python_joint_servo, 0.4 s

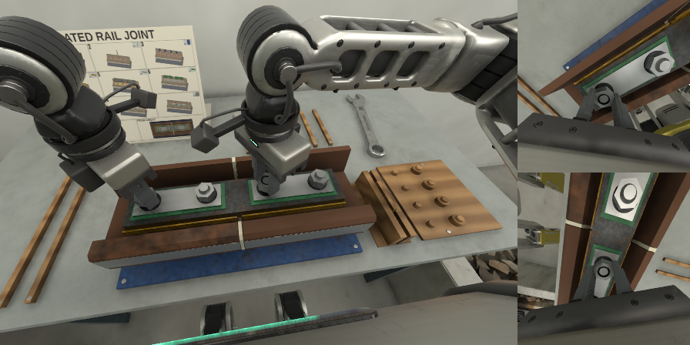R joints 89 27 -83 123 -87 96 -23, 312 -52 158, 0 0 -100, 87 49 0, 29. L joints 107 50 -101 133 -81 85 36, 312 158 158, 0 0 -100, -71 -70 0, 29. Torso joints 382. Base. Head -8 53. Camera 113 -10 447, 60 -8 -79, -14 -99 0
right.servo_j([1.559, 0.469, -1.445, 2.148, -1.512, 1.677, -0.396])
right.gripper.move(0.029)
left.servo_j([1.867, 0.871, -1.764, 2.314, -1.406, 1.475, 0.625])
left.gripper.move(0.029)
torso.move(0.382)
base.move(0.000, 0.000, 0.000)
head.move(-0.140, 0.919)

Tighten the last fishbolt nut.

right.servo_j([1.577, 0.469, -1.458, 2.149, -1.509, 1.667, 0.466])
right.gripper.move(0.000)
left.servo_j([1.838, 0.872, -1.724, 2.309, -1.404, 1.504, -0.243])
left.gripper.move(0.000)
torso.move(0.379)
